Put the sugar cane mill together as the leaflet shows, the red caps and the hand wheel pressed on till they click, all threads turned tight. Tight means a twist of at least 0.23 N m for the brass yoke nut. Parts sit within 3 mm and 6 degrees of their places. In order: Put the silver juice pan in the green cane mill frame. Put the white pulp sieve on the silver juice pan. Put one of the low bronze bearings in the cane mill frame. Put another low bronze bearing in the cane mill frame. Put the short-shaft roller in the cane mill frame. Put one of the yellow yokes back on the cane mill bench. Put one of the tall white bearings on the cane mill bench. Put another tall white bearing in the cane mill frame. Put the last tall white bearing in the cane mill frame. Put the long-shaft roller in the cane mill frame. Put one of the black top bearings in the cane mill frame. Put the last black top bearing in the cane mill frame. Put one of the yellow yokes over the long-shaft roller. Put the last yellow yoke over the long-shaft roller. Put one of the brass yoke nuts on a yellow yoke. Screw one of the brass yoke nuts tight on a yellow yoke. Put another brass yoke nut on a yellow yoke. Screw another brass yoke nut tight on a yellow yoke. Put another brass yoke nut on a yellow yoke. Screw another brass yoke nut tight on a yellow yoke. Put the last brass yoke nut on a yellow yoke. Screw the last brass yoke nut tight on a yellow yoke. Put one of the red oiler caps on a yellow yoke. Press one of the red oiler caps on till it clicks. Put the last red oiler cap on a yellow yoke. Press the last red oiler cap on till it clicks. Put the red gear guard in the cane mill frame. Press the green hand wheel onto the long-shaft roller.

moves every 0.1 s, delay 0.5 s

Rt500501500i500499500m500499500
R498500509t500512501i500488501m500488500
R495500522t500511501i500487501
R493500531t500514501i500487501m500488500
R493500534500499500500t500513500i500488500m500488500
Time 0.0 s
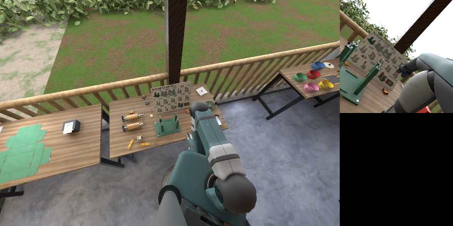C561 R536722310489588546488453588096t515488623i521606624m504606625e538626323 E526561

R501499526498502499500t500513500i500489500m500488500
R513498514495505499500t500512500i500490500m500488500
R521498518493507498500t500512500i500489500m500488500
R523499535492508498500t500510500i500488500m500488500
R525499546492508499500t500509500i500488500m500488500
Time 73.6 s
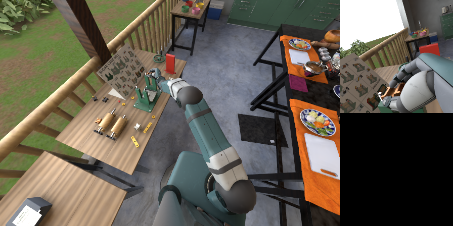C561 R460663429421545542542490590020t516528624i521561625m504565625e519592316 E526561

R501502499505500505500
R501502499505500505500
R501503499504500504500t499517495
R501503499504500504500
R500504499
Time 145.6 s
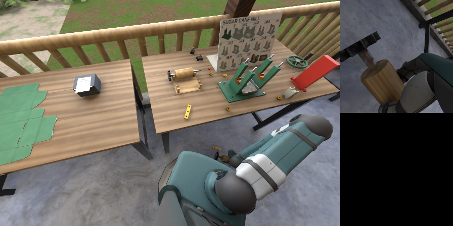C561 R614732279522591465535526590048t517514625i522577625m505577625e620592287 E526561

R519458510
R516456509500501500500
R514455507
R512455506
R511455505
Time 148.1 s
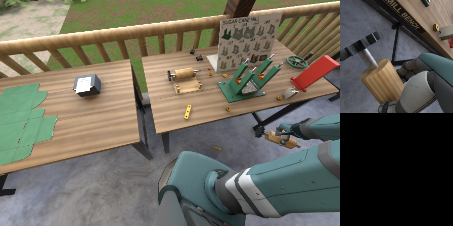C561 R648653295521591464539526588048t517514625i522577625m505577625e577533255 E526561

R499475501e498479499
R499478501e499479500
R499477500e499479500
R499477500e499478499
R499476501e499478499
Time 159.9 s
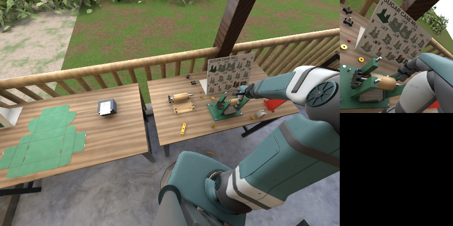C561 R604647355505600496536502593076t515501624i521592626m504593625e567535272 E526561

hold
hold
hold
R501500500
R501501500
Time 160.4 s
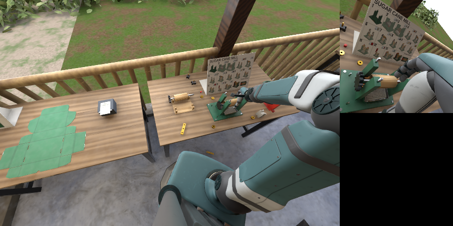C561 R602647352500600500544500590076t515501624i521592626m504593625e565533267 E526561

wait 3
B500500497
B500500490
B500500478
R501500500 B500500466
B500500455
R501500500 B500500445
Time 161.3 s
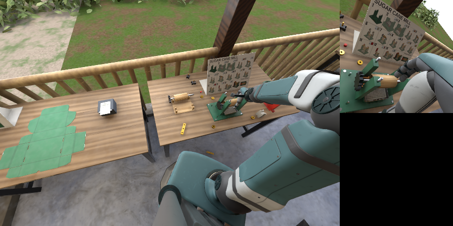C561 R602647352500600500544500590076t515501624i521592626m504593625e565533267 E526561

R501500500500501500500 B500500437
B500500431
B500500427
R500499499500500500500 B500500423
B500500421
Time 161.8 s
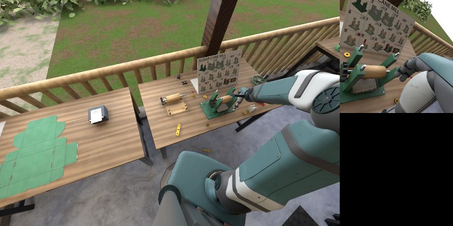C561 R602647352500600500544500590076t515501624i521592626m504593625e565533268 E526561

B500500421
B500500423
B500500427
R500500500 B500500433
B500500441
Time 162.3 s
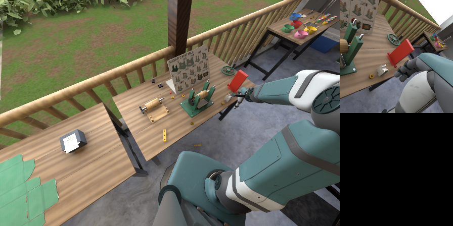C561 R603647352500600500544500590076t515501624i521592626m504593625e564533268 E526561

B500500449
R500500500 B500500459
B500500469
R499500500 B500500481
B500500492
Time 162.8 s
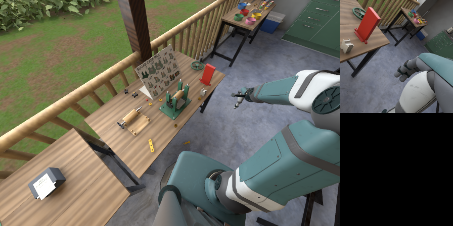C561 R603647352500600500544500590076t515501624i521592626m504593625e564533268 E526561

hold
R500500500
hold
hold
Rm500499500
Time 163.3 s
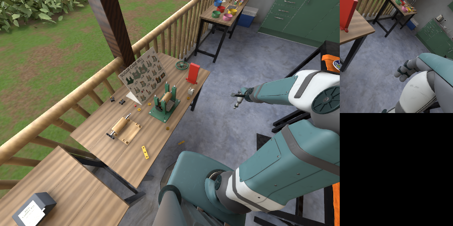C561 R602647352500600500544500590076t515501624i521592626m504593625e565533267 E526561

Rt500497500i499504500m500488499
Rt500492500i497509500m501462481
Rt500489499i495511498m502455462
Rt500490499i496508498m502466457
hold
hold
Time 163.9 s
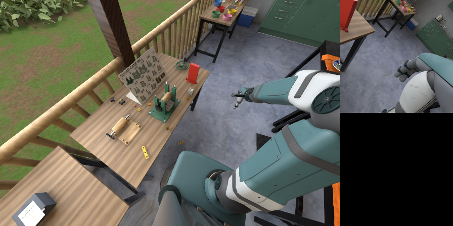C561 R602647352500600500544500590076t515501624i521593626m504592625e565533267 E526561

Rm500499494
Rm500500495
hold
hold
hold
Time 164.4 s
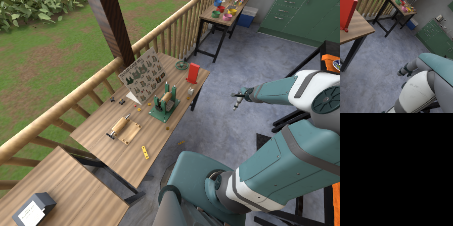C561 R602647352500600500544500590069t515488623i516602625m506544580e565533267 E526561

R500502500
R500506500e500506500
R500509500e500510499
R500512500e499513499
R500515500e500515499
R500518500e500519499
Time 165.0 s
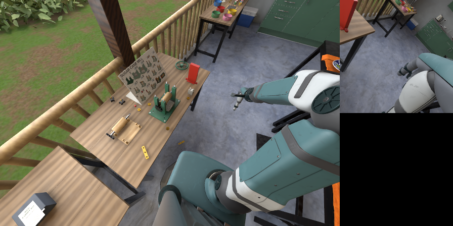C561 R602647352500600500544500590070t515488623i516602625m506544575e565533267 E526561

R500521500e500521500
R500524500e501522502
R500527500e502522504
R500523500e501521502
R500521500e500520500
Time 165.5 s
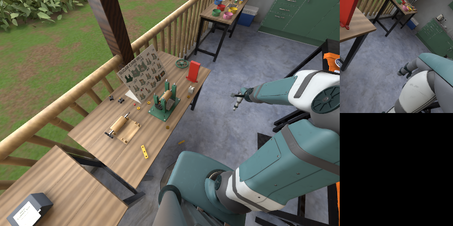C561 R602647352500600500544500590070t515488623i516602625m506544575e565532268 E526561

R500520499e500520500
R500519500e500520499
R500519500e499520499
R500520500e500521500
R500522500e500521500
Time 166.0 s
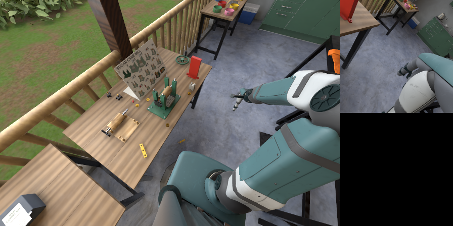C561 R602649352500600500544500590070t515488623i516602625m506544575e566532269 E526561

R500522500e500521500
R500521500e500521500
R500519500e500520499
R500521500e500520500
R500521500e500521500
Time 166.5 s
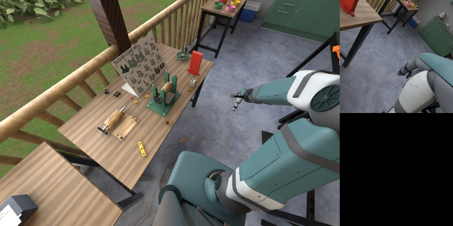C561 R602648352500600500544500590070t515488623i516602625m506544575e566532268 E526561

R500520500e500521499
R500521500e500521500
R500521500e500521500
R500521500e500521499
R500521500e500521500
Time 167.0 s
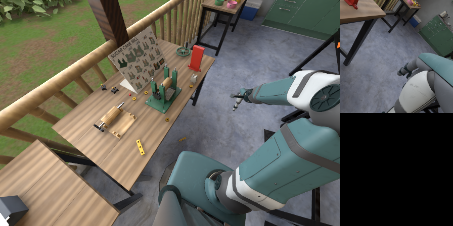C561 R602649352500600500544500590070t515488623i516602625m506544575e566532269 E526561

R500521499e500521500
R500521500e500521500
R500519500e500521499
R500521500e500521500
R500521500e500521500
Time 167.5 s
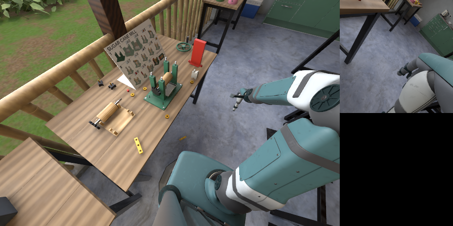C561 R602648352500600500544500590070t515488623i516602625m506544575e566532269 E526561

R500521500e500521500
R500521500e500521500
R500522500e500521500
R500521500e500521500
R500520500e500521500
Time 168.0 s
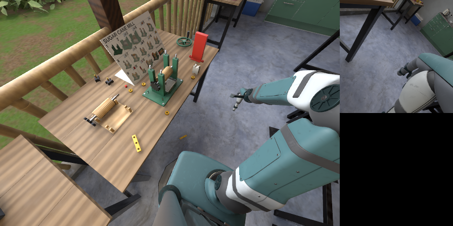C561 R602649352500600500544500590070t515488623i516602625m506544575e566532268 E526561

R500520500e500520499
R500521500e500521500
R500521500e500521500
R500520500e500521499
R500521500e500521500
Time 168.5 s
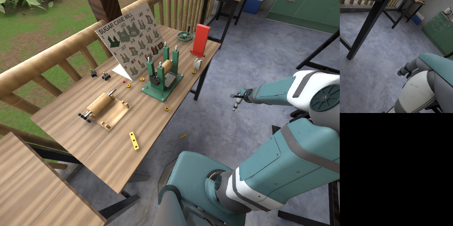C561 R602649352500600500544500590070t515488623i516602625m506544575e566532269 E526561

R500520500e500521500
R500520500e500520500
R500519500e500520499
R500518500e499520498
R500514500e498518496
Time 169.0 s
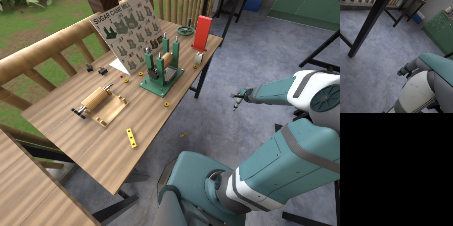C561 R602648352500600500544500590070t515488623i516602625m506544575e566532268 E526561

R500510500e499513497
R500506500e500507499
R500504500e500503501
R500502500
hold
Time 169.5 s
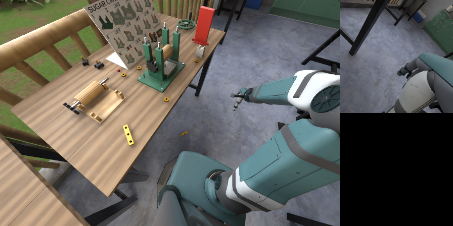C561 R602647352500600500544500590070t515488623i516602625m506544575e566532268 E526561

hold
hold
hold
hold
hold
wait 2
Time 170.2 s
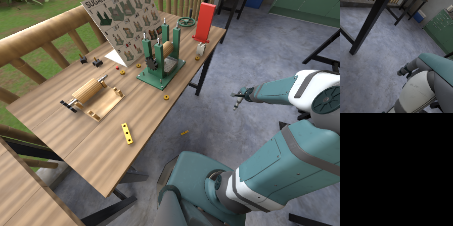C561 R602647352500600500544500590070t515488623i516602625m506544575e565533267 E526561

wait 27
R500505500e500505500
R500513500e500513500
R500520500e500520500
R500525500e501523502
R500526500e501523503
R500524500e501522502
R500521499e500521500
R500520500e500520499
R500520500e500520499
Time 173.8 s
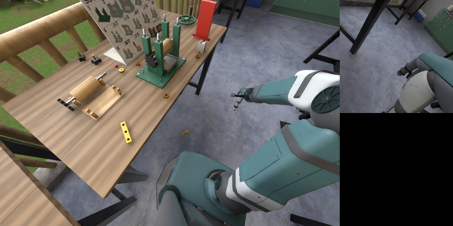C561 R602647352500600500544500590070t515488623i516602625m506544575e565533268 E526561

R500517500e499520497
R500509500e498514496
R500502500
hold
hold
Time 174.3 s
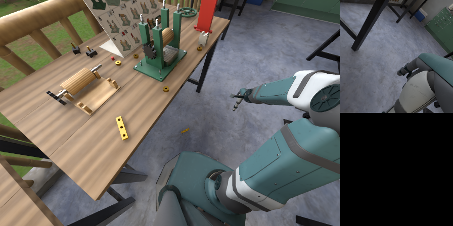C561 R602648352500600500544500590070t515488623i516602625m506544575e566534268 E526561

hold
hold
hold
hold
hold
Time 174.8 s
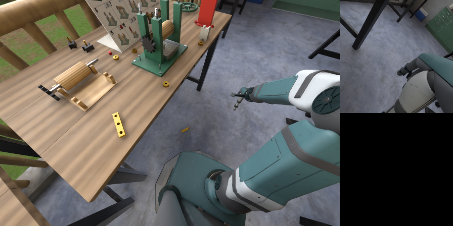C561 R602647352500600500544500590070t515488623i516602625m506544575e565533267 E526561

hold
R499502500t500502501i499499501
R497511501500499500500t500515501i499488500
R495522502
R492535503500498500500i500488495
R489544504500497500500t500507496i500488485
R486548505500496500500t500510490i501488483
R484548505500496499500t500512483i501490487
R483549505500495499500t501509486i502492495
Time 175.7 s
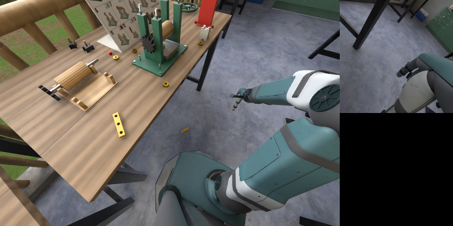C561 R601650352500600500543500590058t515496625i515595626m506544575e566533269 E526561

R482549505500494499500t501510491i501497499
R480548504500493498500t499501500i500497500
R478546503500492498500t500510497i501489496m500500497
R477546503500491497500t501503499i500498500m500500499
R476545502500490497500t501501498m500500501
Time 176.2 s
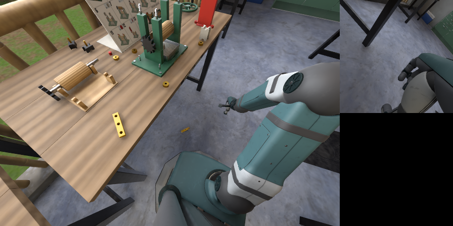C561 R595674355500600500537500593030t516514612i516576608m506544575e571543285 E526561

R474545501500490497500t501501499i500499501m500500501
R472544500500489496500t500501500i500502501m500500501
R470543499500487496500t500501500
R469541498501486495500
R468541497501486495500
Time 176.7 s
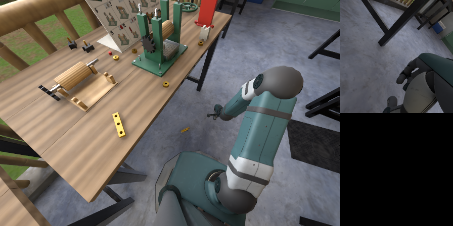C561 R584700356505600499523499597017t516523606i517568606m506543573e572560304 E526561

R468542496500485495500
R468542495500485495500
R468541494501485495500
R468541493502485495500
R469541492501485495500
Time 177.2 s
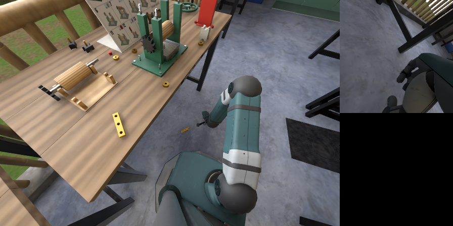C561 R569723356513599502500498600019t517523606i517571608m506543574e566581318 E526561

R471540492501486495500
R473537492501487495500
R478529493501490496500
R485520494501493498500
R492510497501496499500
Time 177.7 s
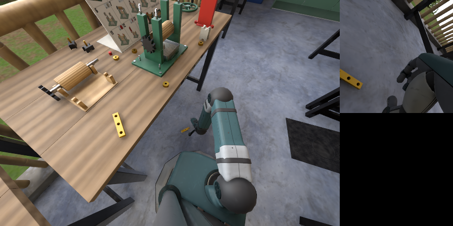C561 R553746353522597507472499596019t517523606i517571608m506543574e555603325 E526561

hold
hold
R499499500
hold
hold
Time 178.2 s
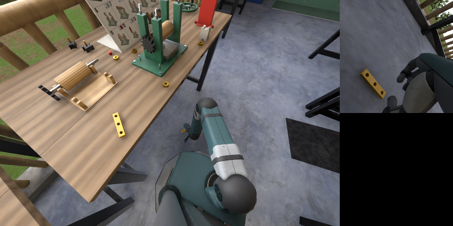C561 R543761350527595513455500589019t517523606i517571608m506543574e545621325 E526561

R499510506
R498521512
R497531516500501501500
R497534518500501501500
R497530513
R498523508
R499519503
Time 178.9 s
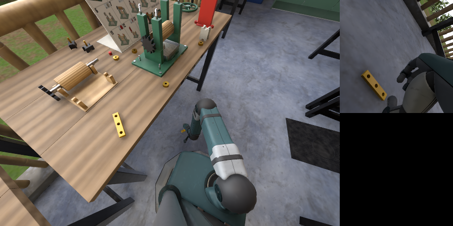C561 R542763351527595514454500589019t517523606i517571608m506543574e544623325 E526561

R499516501
R499509500
R500503500
hold
hold
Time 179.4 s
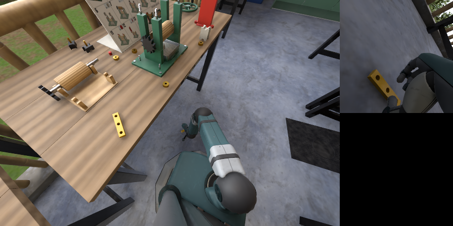C561 R541778358526596513455500589019t517523606i517571608m506543574e544639321 E526561

R500501500t500505500i500495500
R500502500
Rt501504500i501495500
Rt501502500i501495500
Ri501495500
Rt500502500i500495500
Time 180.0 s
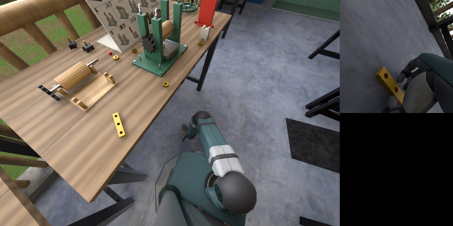C561 R541783358526596514455500589019t517523606i517571608m506543574e544644319 E526561

Rt500503500i500495500
R500499500i500495500
R500492500t500501499i500497498m500500499
R500484500t500505497i501495496m500500497
R500479501t501508496i502493495
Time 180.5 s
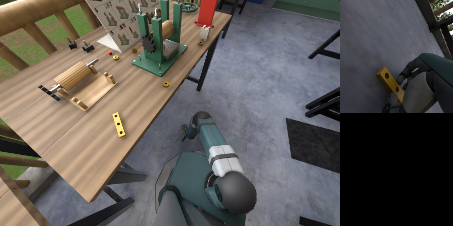C561 R541783358526596514455500589010t518528606i518564608m506543574e544644319 E526561

R500479500499501500500m500500497
R500480500t501508497i502490496m500500497
R500483500500500500500t500508497m500500497
R500490501m500500497
hold
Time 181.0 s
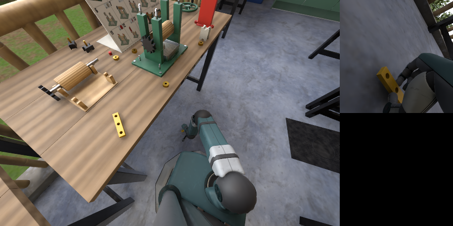C561 R541780358526596514455500589007t518530606i518561608m506543573e544641320 E526561

Rt500508496m500500497
hold
R500499500m500500497
R500496500e500496500
R500490500e500490500
